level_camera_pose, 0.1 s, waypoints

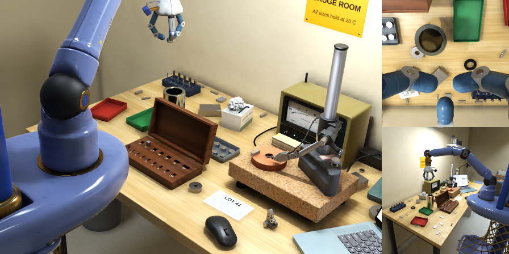R -54 624 1699, 0 100 0, -26 0 97, 19, tips 0 -17 133, 15 9 133, -16 9 132. Base. Camera 942, 2 48 87, 100 -3 0
R487656675500600500474500597019t500500500i500500500m500500500 B500500500

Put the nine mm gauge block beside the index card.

R487656674500600500474500597020t500499500 B535505500
